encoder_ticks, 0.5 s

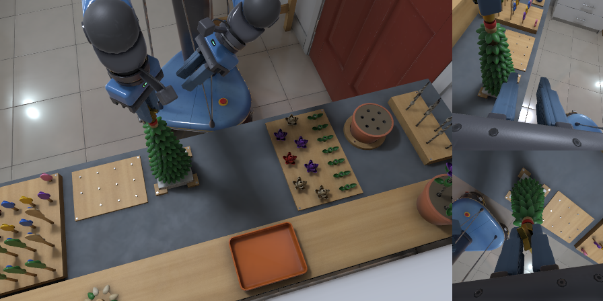R joints -27 66 42 0 -107 139, 666 87 321, 0 0 -100, 93 -38 0, 16. L joints 12 12 115 50 -100 130, 550 141 285, 40 -69 -60, -87 -50 0, 28. Torso joints 693. Base. Camera 1006 300 883, -43 -7 -90, -12 99 -2
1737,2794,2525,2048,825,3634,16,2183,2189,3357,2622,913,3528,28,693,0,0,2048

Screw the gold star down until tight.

1738,2796,2523,2049,825,3946,54,2182,2189,3358,2622,913,3528,28,693,0,0,2048
